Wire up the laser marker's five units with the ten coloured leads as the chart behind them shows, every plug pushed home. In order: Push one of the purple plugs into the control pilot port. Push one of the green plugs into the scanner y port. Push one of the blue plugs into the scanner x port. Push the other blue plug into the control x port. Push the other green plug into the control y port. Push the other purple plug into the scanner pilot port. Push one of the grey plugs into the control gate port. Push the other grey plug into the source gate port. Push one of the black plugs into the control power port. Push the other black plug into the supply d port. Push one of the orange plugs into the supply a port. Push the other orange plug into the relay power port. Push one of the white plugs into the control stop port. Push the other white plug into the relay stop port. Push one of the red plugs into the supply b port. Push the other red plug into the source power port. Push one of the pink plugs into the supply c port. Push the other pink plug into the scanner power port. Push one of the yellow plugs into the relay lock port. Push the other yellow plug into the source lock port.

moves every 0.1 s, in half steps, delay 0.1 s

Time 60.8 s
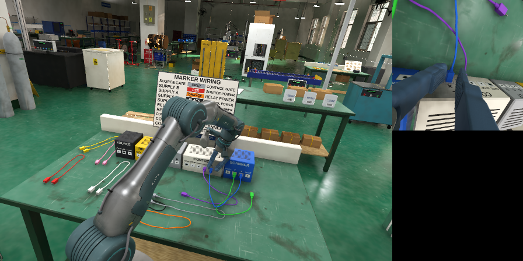C524 R535648473471595506407470520021e498555398

R610480430500502498500
R615492432500502498500
R615498433500502498500
R615502433499502498500
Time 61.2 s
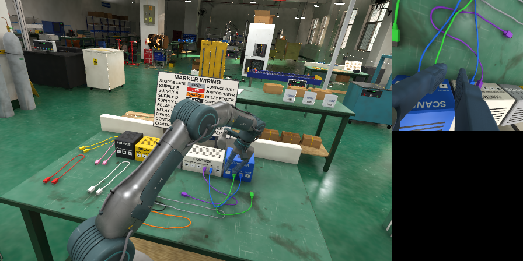C524 R556646460472596507407471521021e509558392

R611512436499502496500
R602526442
R571538458
R539542475
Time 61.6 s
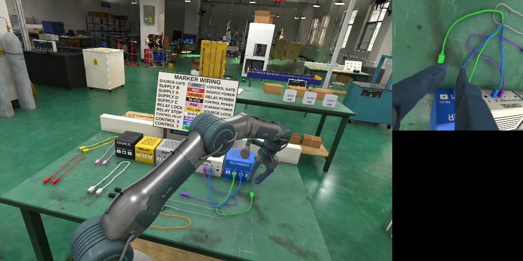C524 R579650447473596507407472522021e521568389

R512528491
R501508496
hold
hold
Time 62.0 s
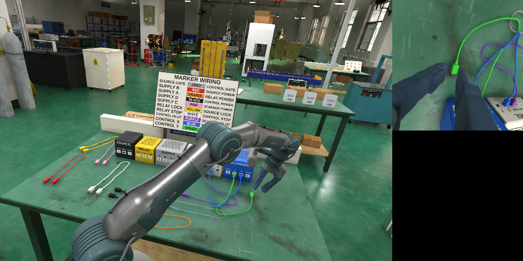C524 R582655445473596507407472522021e523569389

R482516501
R466534503500496500500
R468542503
R484538500
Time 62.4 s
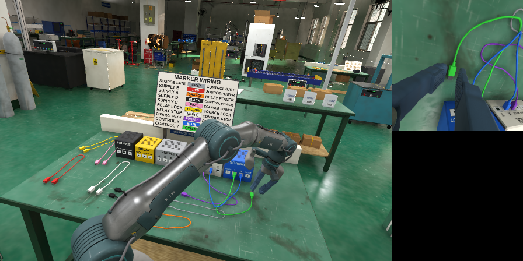C524 R578660446473596506406472521021e521568390

R493532498500498500500
R498524499
R500516498
R500512498
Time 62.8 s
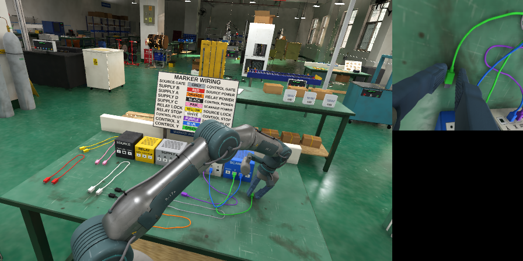C524 R577667446473596505406472520021e522570391

R500506498
R501504498
hold
R500498498500500500479
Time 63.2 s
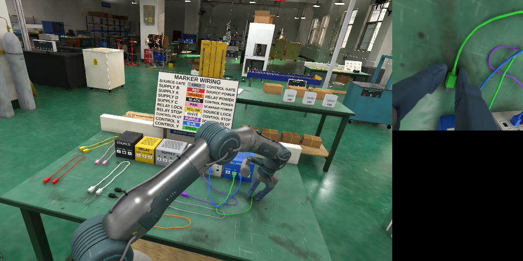C524 R577669446473596505406472520021e522571391

hold
hold
hold
hold
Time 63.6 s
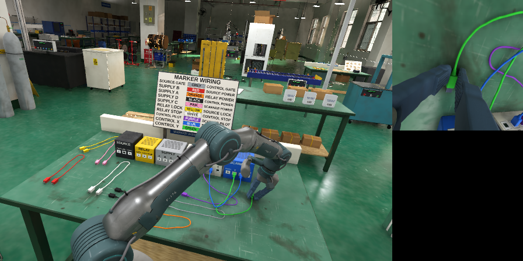C524 R577669446473596505406472520014e522571391

hold
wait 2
R498476499
R492452500
R467430508
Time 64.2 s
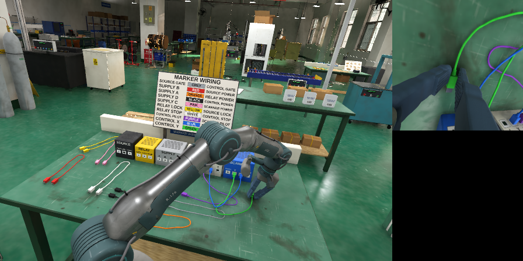C524 R577664446473596506406472520013e521569390

R439428519
R409444532
R392466538500500502500
R383484543501500504500
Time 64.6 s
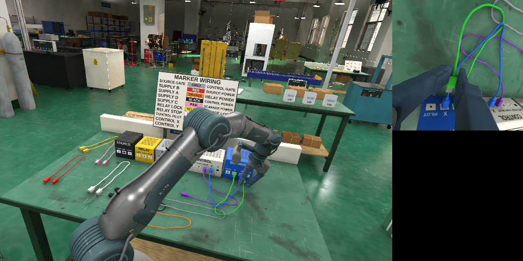C524 R560653453473596506406473520013e510557390

R385490542
R394504546501500504500
R411516548
R448530541
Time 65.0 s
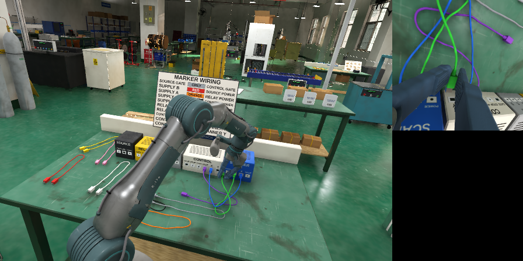C524 R538654463472596506406471520013e499552394

R483532531
R502524526
R504512524
R501502514
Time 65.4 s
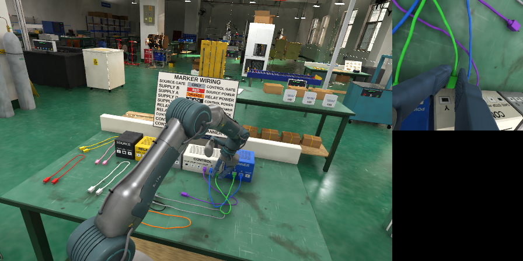C524 R537660469471595506407470520013e500557399

hold
hold
hold
hold
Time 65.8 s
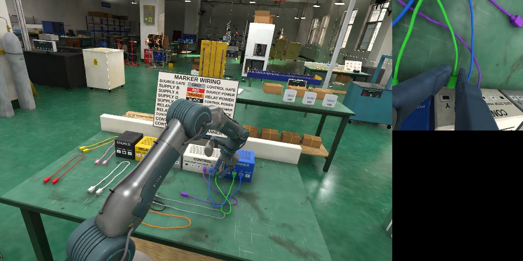C524 R537660470471595506407470520013e500557399

R499498502
R499498506
R500500508
R502498508
R502496508
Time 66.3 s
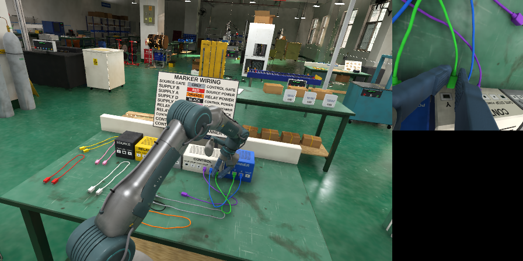C524 R537661472471595506407470520013e501559400

R500496508
R500498508
R500498508
R500498508
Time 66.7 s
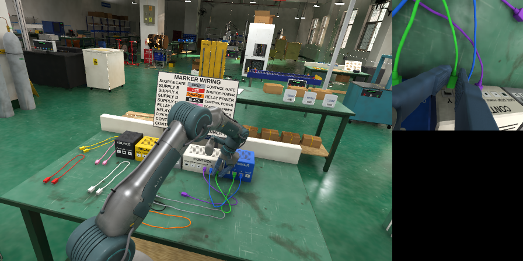C524 R538661474471596506407470520013e501560402

R500496508
R500496510
R501496512
R501498512501498498500
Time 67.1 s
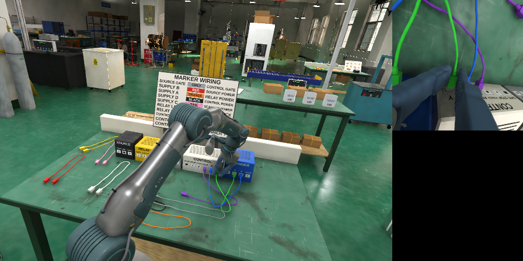C524 R538660476471595506407470520013e502562403

R501498512
R502498516502500500500
R502498516
R500498508
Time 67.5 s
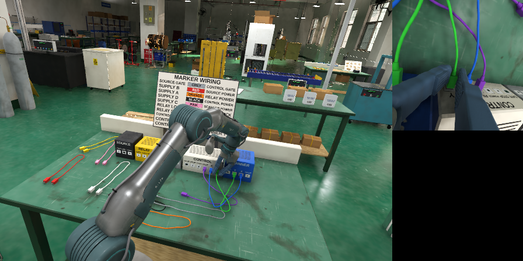C524 R538660477471596505406470519013e502564404

R499498502
R497498497
R496498493
hold
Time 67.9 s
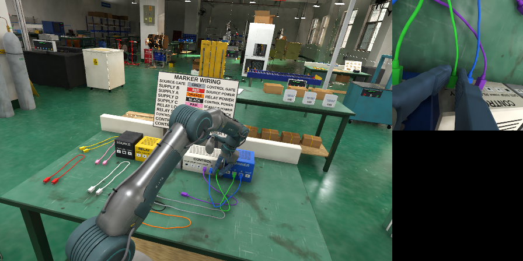C524 R538661477471596506406471519013e502563403

hold
R498496499
R499496502500500500510
R499496502500500500504
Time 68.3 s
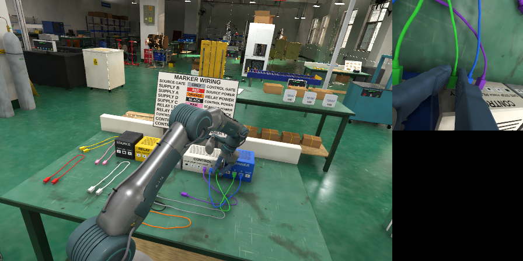C524 R538661477471596506406471519013e502563404

hold
R498496499
R497494495
R496482493
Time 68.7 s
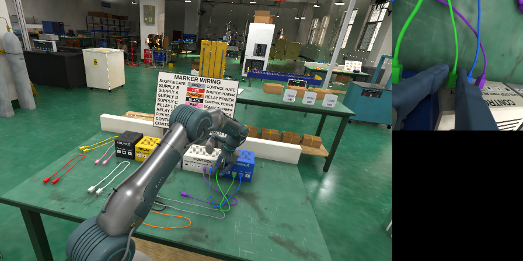C524 R538660477471596506406471519018e502563404

R496468491500498500503
R491450480500490500500
R480440468500476498500
R461444451500450498500
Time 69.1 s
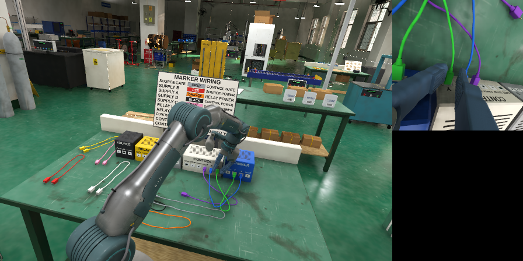C524 R537653475471596505405471514021e499557400

R444460438500428498500
R437476435500416500500
R436488437500412500500
R437496440498410499500
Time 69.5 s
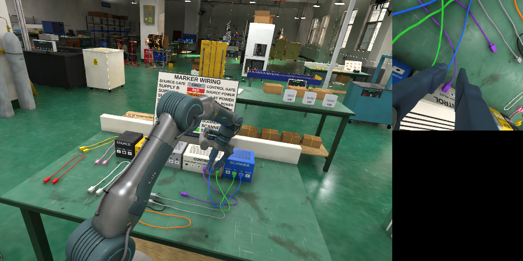C524 R526646463474596491410472465021e490548395

R437500439498410499500
R435504438500414500500
R435512437500422500500
R446522448499444498500
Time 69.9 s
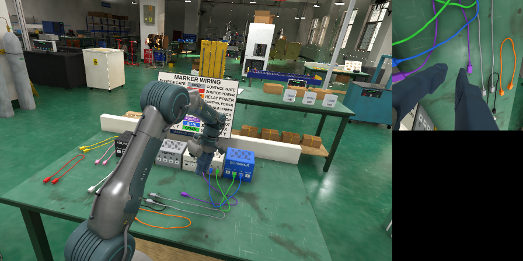C524 R513647450485596477449473419021e479541390

R463528464499468498500
R481520483
hold
R497498497500500500500
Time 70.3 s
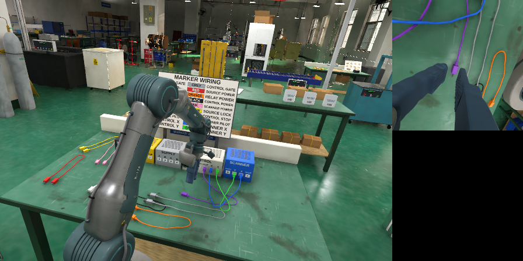C524 R506652444491596474466473410021e476539388

hold
R498498496
R494510490
R489524479
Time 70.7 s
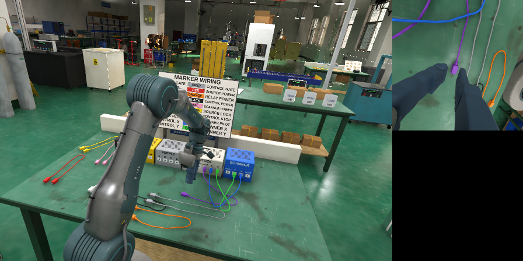C524 R506652444491596474467473410021e476539388

R484540472500498500500
R483546470
R487542479
R494532491
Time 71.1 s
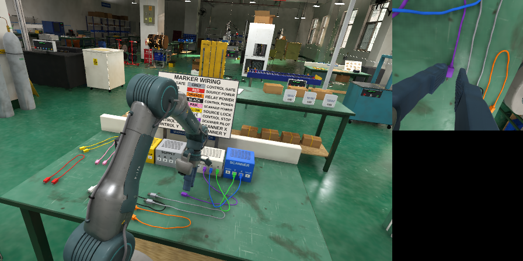C524 R503661439491596474468472410021e476539389

R499526498
R500522500
R500516500
R498512501
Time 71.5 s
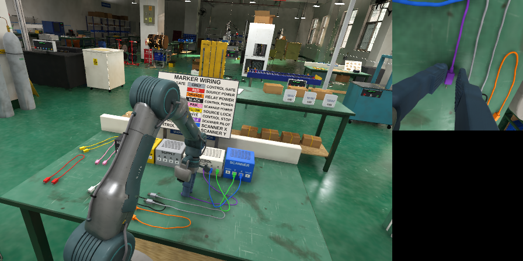C524 R503667438491596474468472410021e478541392

R498506501
R500502500
R500500500
R500498500500500500479
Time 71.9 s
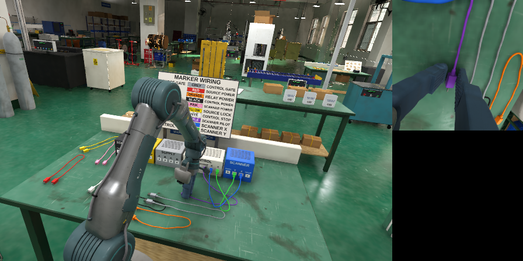C524 R504668439491596474468472409020e478542392

hold
hold
hold
hold
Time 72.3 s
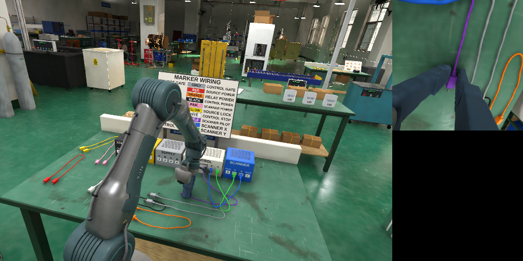C524 R504668439491596474468472410014e478542393

hold
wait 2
R499474496
R503448490500504500500
R523432465502514499500
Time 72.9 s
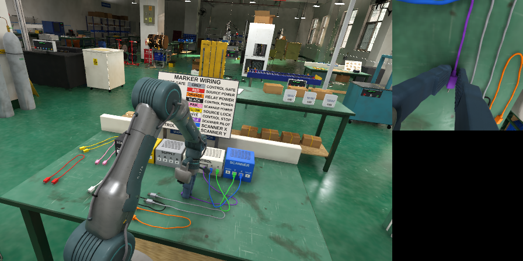C524 R504665439491596474467472410014e477540390

R545438436500528500500
R569462419500538500500
R584490415500544500500
R599504429499550498500
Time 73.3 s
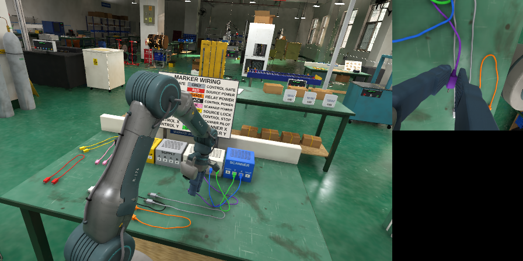C524 R515655426485596478449473418014e481535377

R611502448499554498500
R618500466500556497500
R621500479500556497500
R621498496500558497500
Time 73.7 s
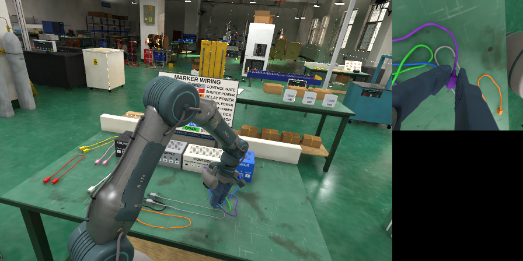C524 R538656416478596486421474445014e495539375

R617494517499558497500
R601490553500556496500
R580486586499554496500
R556484612501550496500
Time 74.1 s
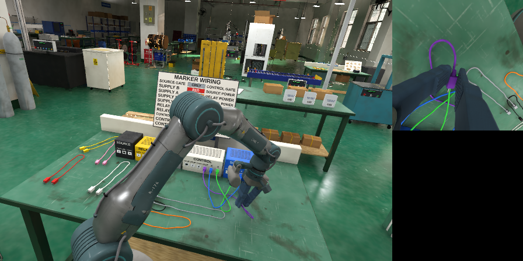C524 R562655422475597495405474482014e509550379

R539486625502548498500
R531494629502542498500
R526504623502534498500
R519522594502520498500
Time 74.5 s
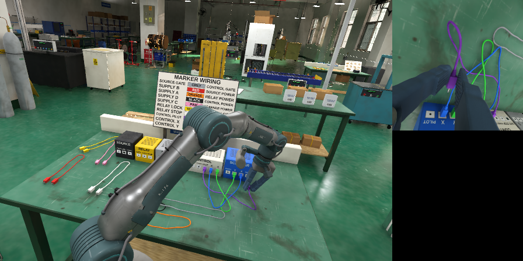C524 R571653447476597502404476514014e516564391

R511536563
R503532542
R501516533
R500504518502500500500
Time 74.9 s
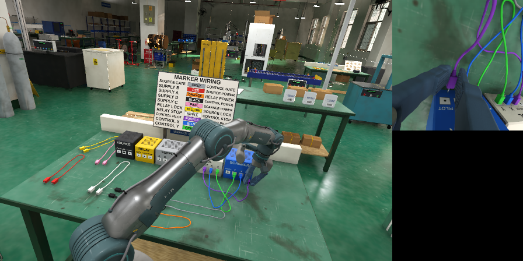C524 R574660461476597504405476520014e519574398

hold
hold
hold
hold
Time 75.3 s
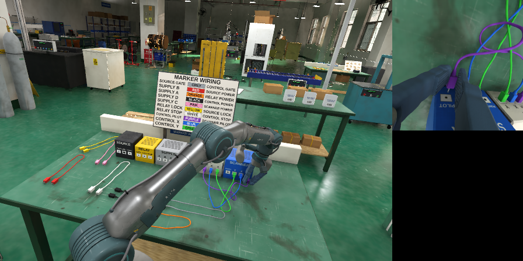C524 R574660462476597505405476520014e519574398

hold
hold
hold
hold
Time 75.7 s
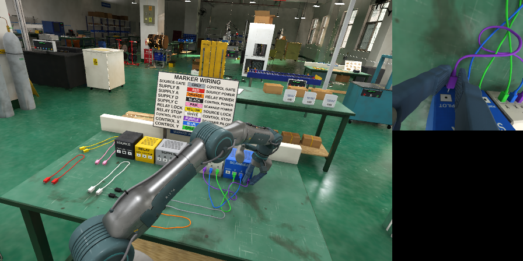C524 R574660462476597505405476520014e519574398

hold
R499496502
R499498506
R499498506
R499498506
